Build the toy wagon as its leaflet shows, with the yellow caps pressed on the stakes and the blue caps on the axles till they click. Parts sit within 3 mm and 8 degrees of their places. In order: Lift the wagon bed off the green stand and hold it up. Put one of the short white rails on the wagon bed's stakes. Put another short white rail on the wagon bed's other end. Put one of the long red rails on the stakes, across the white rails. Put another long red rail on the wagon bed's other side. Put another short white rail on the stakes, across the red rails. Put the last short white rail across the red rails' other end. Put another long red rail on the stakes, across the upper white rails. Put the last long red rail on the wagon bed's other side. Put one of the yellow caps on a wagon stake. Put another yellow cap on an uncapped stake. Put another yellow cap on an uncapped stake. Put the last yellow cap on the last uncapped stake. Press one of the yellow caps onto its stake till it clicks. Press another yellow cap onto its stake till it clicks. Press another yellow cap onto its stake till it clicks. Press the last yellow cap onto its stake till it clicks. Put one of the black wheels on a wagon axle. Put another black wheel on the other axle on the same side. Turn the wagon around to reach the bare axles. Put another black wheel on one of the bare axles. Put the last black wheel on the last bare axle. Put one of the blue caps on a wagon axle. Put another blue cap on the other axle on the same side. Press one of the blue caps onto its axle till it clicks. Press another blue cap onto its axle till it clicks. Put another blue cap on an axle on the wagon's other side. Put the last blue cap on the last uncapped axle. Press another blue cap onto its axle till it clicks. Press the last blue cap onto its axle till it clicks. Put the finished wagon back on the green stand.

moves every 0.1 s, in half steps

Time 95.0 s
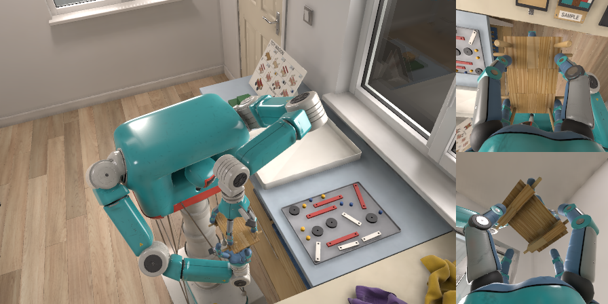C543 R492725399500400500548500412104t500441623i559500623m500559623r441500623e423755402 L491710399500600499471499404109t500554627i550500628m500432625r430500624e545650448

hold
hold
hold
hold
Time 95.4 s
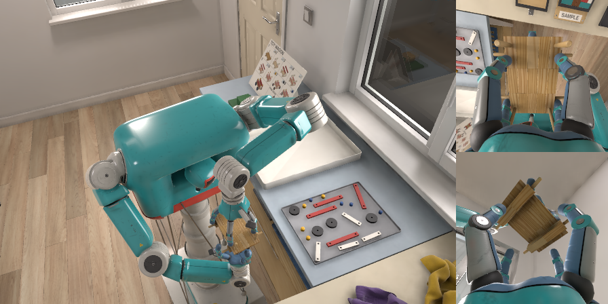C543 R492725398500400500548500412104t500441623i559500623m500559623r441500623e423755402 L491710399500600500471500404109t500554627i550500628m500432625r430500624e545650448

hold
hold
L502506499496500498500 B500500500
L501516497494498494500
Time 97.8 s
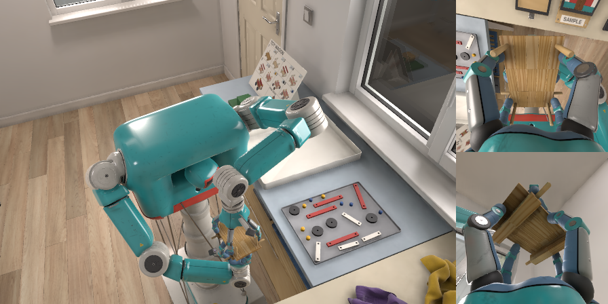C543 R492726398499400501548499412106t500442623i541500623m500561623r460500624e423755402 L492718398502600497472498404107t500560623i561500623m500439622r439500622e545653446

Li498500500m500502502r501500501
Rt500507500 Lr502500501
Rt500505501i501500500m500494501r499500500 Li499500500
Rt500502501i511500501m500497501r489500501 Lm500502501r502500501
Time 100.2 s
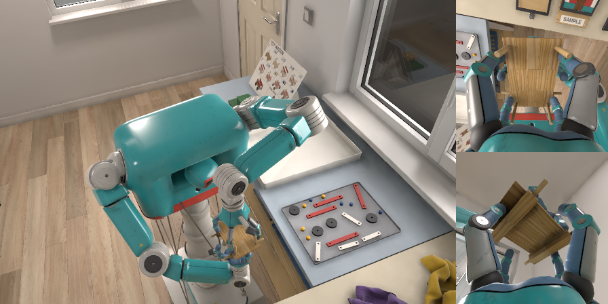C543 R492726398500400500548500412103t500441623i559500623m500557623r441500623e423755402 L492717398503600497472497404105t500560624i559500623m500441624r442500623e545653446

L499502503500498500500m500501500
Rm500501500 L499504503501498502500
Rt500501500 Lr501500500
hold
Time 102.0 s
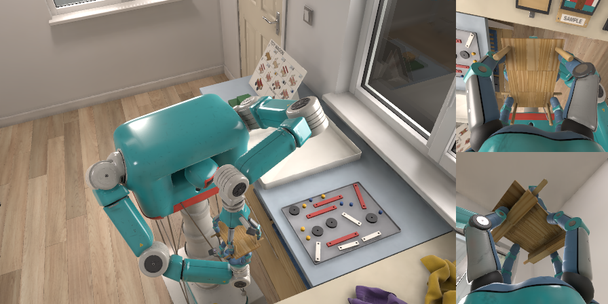C543 R492726398500400501548499412093t500447623i539500623m500553623r459500624e423755402 L492718398502600497472498404105t500560624i559500623m500441623r441500623e545653446

hold
hold
L499472503t500508499i508500500m500492500r491500500
L502442503t500515499i513500500m500487501r483500499
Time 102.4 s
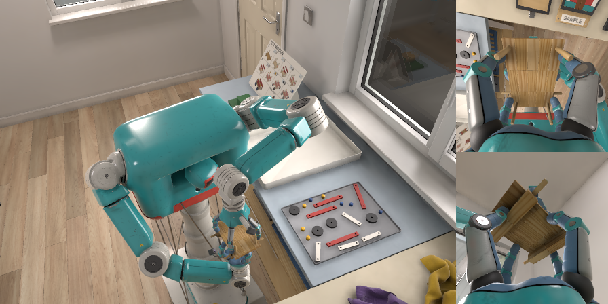C543 R492726398500400500548499412093t500447623i539500623m500553623r459500624e423755402 L492716398502600497472498404108t500561623i561500623m500439622r439500623e545652447

L514416510500506500500t500513499i512500500r487500499
L530412523500516500500t500506500r494500500
L565440543502534499500
L596476561502550499500
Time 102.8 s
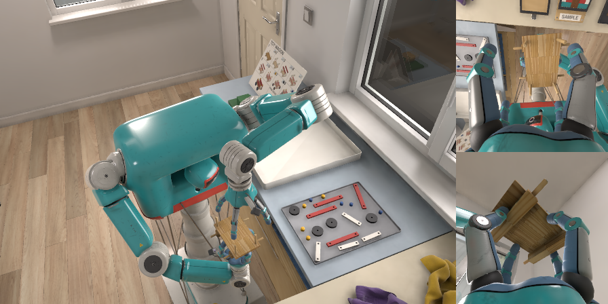C543 R492725398500400500548499412093t500447623i539500623m500553623r459500624e423755402 L499700403502600497460498408126t500573623i573500623m500427623r426500623e551647455

L608498568502558499500r501500500
L603504568502560499500r501500500e586524579
L595518564502558499500e575530580
L592532559503558498500e568538577
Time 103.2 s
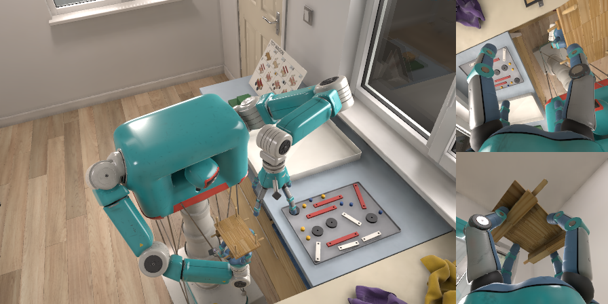C543 R492725398500400500548499412093t500447623i539500623m500553623r459500624e423755402 L522702417501600497425498434126t500573623i573500623m500428623r427500623e571653472

L590554556503560498500e562548574
L585572552503560501500e553550573
L580586548503558501500e547556570
L577590543502556499500e538554564
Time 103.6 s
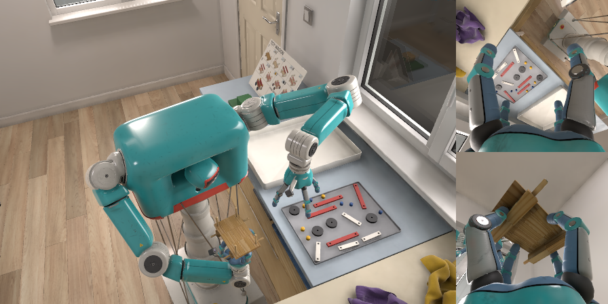C543 R492725398500400500548499412093t500447623i539500623m500553623r459500624e423755402 L543720429500600499403499478126t500573623i573500623m500428623r427500623e585667491

L568592541502552499500e528546560
L560590539502546499500
L543572532502536499500
L526548521502522499500
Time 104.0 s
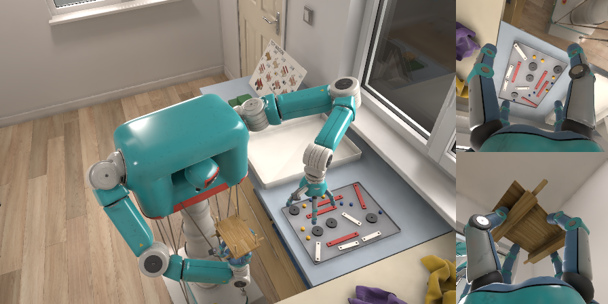C543 R492725398500400500548499412093t500447623i539500623m500553623r459500624e423755402 L554736436500600500400500506126t500573623i573500623m500428623r427500623e588673499

L512524511
L503506505499502498500
hold
L498496501500500500500
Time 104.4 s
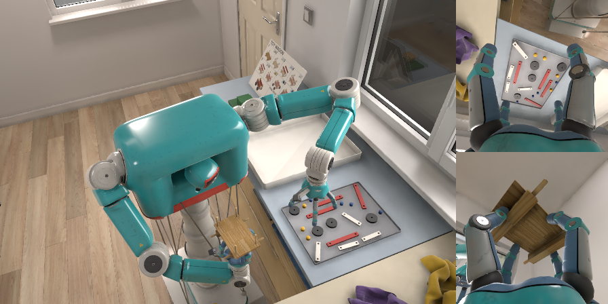C543 R492725398500400500548499412093t500447623i539500623m500553623r459500624e423755402 L556740437500600500401500511126t500573623i573500623m500428623r427500623e588674501

L501496502t500496500i495500500m500504500r505500500
L509494506500492500500t500488500i487500500m500512500r512500500
L522494514500480500500t500488500r512500500
L539506522500462500500t500490500i489500500m500511500r511500500
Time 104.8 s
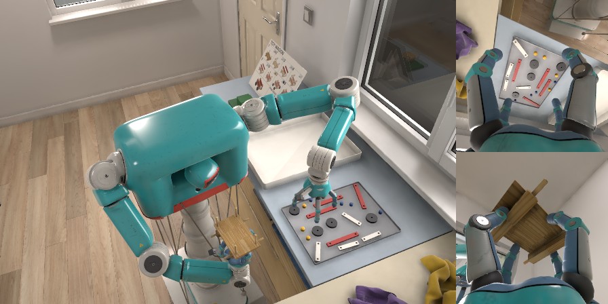C543 R492726398500400500548499412093t500447623i539500623m500553623r459500624e423755402 L558739438500600500400500504112t500563623i562500623m500437624r437500623e588674503

L552520531500446500500t500493500i488500500m500510500r511500500
L559530535500438500500t500495500i488500500m500511500r511500500
L562536536500438500500t500495500i488500500m500511500r511500500
L563542537500438500500t500494500i488500500m500511500r511500500
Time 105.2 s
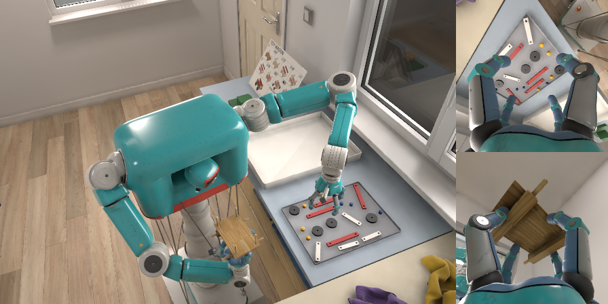C543 R492725398500400500548499412093t500447623i539500623m500553623r459500624e423755402 L570746445500600501408500461093t500555624i549500623m500449624r450500623e588676513

L562544536499438498500t500493500i488500500m500511500r512500500
L563548537499436498500t500492500i488500500m500511500r512500500
L565554536500436500500t500491500i488500500m500512500r512500500
L565558536500438500500t500491500i488500500m500512500r512500500
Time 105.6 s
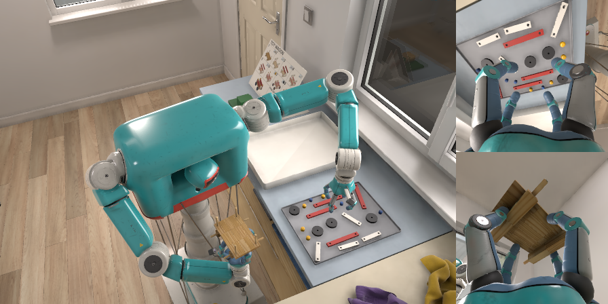C543 R492725398500400500548499412093t500447623i539500623m500553623r459500624e423755402 L584757452500600500436500423071t500546624i536500623m500461624r463500623e588678520

L565560536499438498500t500490500i495500500m500512500r511500500
L562564536499438498500t500488500i495500500m500506500r506500500e502512506
L559568535499440498500t500487500i496500500m500505500r504500500e503514498
L552574531500446500500t500497499i495500499m500505499r505500499
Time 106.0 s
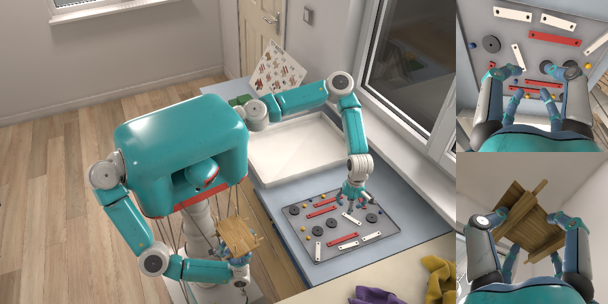C543 R492725398500400500548499412093t500447623i539500623m500553623r459500624e423755402 L598772460500600500478500402048t500533624i529500623m500471624r472500623e588681522

L541578526500456500500t500494497i488500496m500512496r511500496
L524570515499476498500t500497499i498500499m500503499r503500499
L509554506t500491498i493500497m500508497r507500497
L501530502t500489497i489500495m500511495r511500495
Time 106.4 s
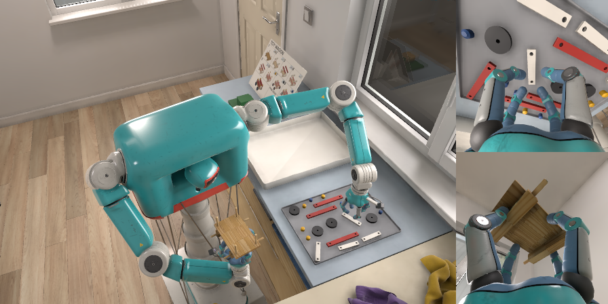C543 R492726398500400500548500412093t500447623i539500623m500553623r459500624e423755402 L604787463500600500499500400035t500527622i522500621m500479622r479500621e590688518

L499508503500500500500t500502501i503500501m500496501r496500501
Lt500504502i508500503m500491503r491500503
Lr489500504
hold
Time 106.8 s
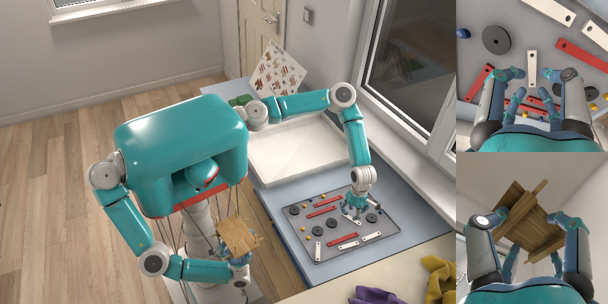C543 R492725398500400500548499412093t500447623i539500623m500553623r459500624e423755402 L604788463500600500499500400038t500527623i524500622m500476623r475500622e590689518

hold
L502516499
L502532496500498500500
L502534499
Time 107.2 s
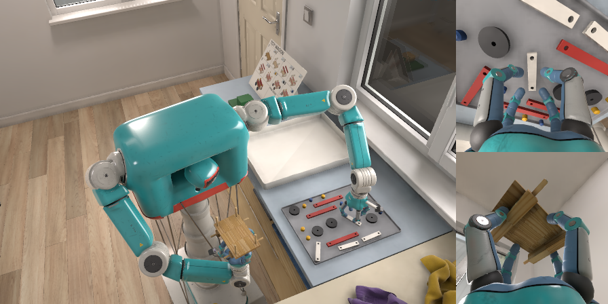C543 R492725398500400500548499412093t500447623i539500623m500553623r459500624e423755402 L604792463500600500499500400040t500527623i526500623m500473623r474500623e590691516

L500524500
L498518501
L498518501
hold
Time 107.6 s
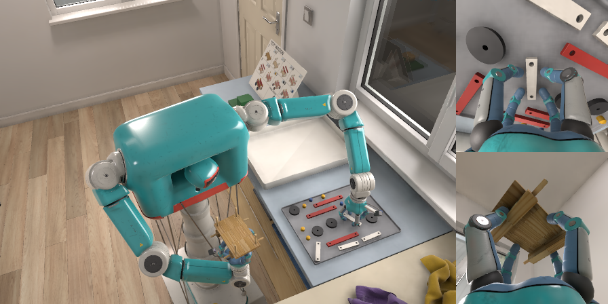C543 R492725398500400500548499412093t500447623i539500623m500553623r459500624e423755402 L605797463500600500500500400040t500527623i526500623m500473623r474500623e591694514

L498502501
hold
hold
Lt500496500i496500500m500504500r504500500
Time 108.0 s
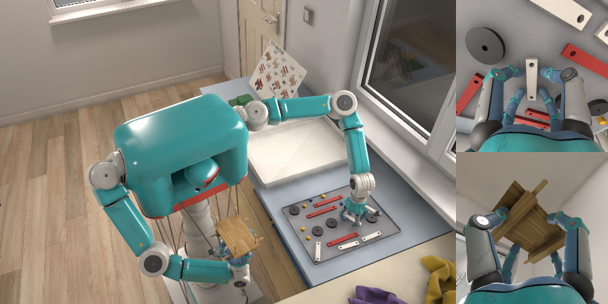C543 R492725398500400500548499412093t500447623i539500623m500553623r459500624e423755402 L605797463500600500500500400040t500527623i526500623m500473623r474500623e591694514

hold
Lt500496500
Lt500496500i496500500m500504500r504500500
L499502503t500496500i496500500m500504500
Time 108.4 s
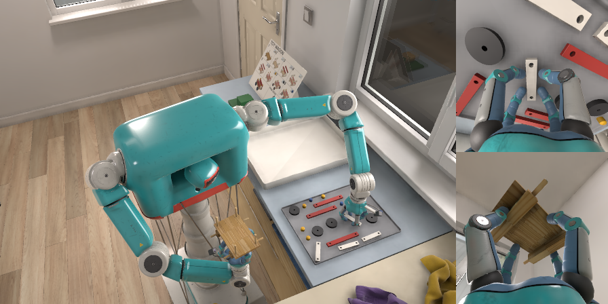C543 R492725398500400500548499412093t500447623i539500623m500553623r459500624e423755402 L604797463500600500500500400033t500523623i523500623m500477623r477500623e591694514

Lt500496500i496500500r504500500
Lt500496500i496500500m500504500
Lt500496500i496500500m500504500r504500500
Lt500501500i501500500
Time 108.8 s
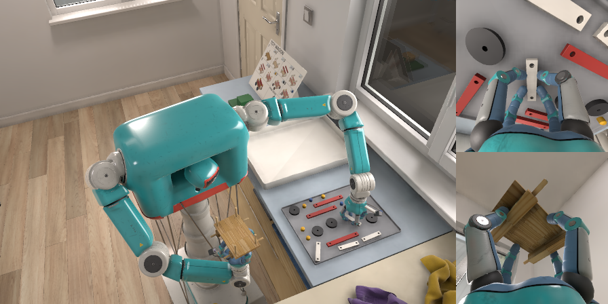C543 R492725398500400500548499412093t500447623i539500623m500553623r459500624e423755402 L605797463500600500500500400026t500519623i520500623m500480623r480500623e591694514

Lt500498499i496500499m500503499r503500499
Lt500494497i491500496m500508496r508500496
Lt500490496i486500494m500512494r512500494
L498488501i488500494
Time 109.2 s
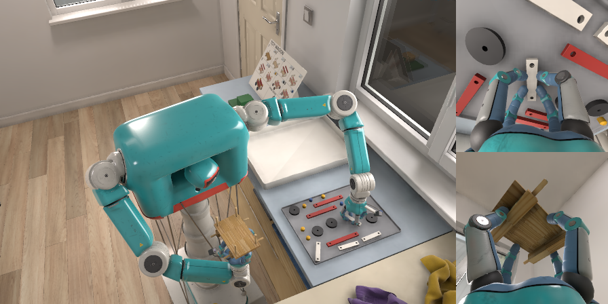C543 R492726398500400500548499412093t500447623i539500623m500553623r459500624e423755402 L605797463500600500500500400022t500518622i517500622m500482622r482500622e591694514

L497460502t500493497i489500495
L489424495500504500500
L475396488500510500500
L458386477500518500500
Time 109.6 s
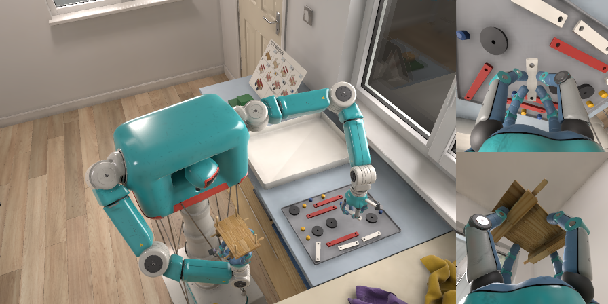C543 R492725398500400500548499412093t500447623i539500623m500553623r459500624e423755402 L602783461500600500496500400022t500518622i517500622m500482622r482500622e589687519

Ri451501470r550501471 L443390468500528500500
L432394463500536500500e492460503
L427398459500536500500
L426400458500536500500
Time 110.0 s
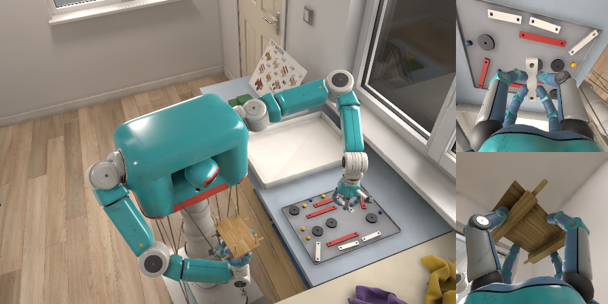C543 R492725398500400500548499412093t500447623i539500623m500553623r459500624e423755402 L588760454501600500472500404022t500518622i517500622m500482622r482500622e588678521

L423404457500538500500
L421404457500540500500
L420406455502540499500
L417410454502540499500
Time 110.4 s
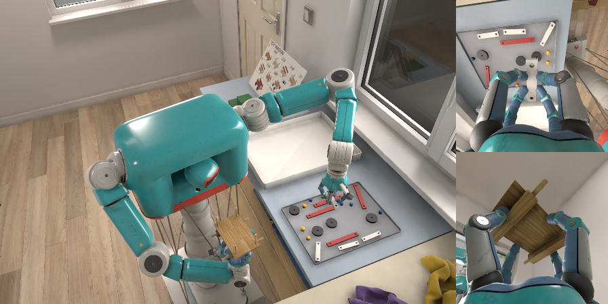C543 R492725398500400500548499412093t500447623i539500623m500553623r459500624e423755402 L572740444502600499445500416022t500518622i517500622m500482622r482500622e588674514

L416412453501540502500e496470436
L415414451501542502500
Ri451501470r550501471 L412416451500544500500
Ri451501470r550501471 L408420448500546500500
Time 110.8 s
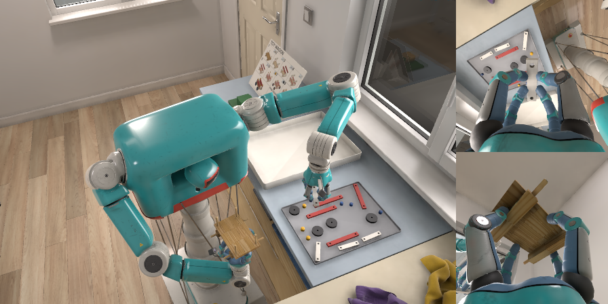C543 R492725398500400500548499412093t500447623i539500623m500553623r459500624e423755402 L553721434502600500422501438022t500518622i517500622m500482622r482500622e586667498

Ri451501470r550501471 L407424447500546500500
Ri451501470r550501471 L404428446500546500500e462464407
Ri451501470r550501471 L401434446500546500500e452464407
Ri451501470r550501471 L401444438500548500500e443472403
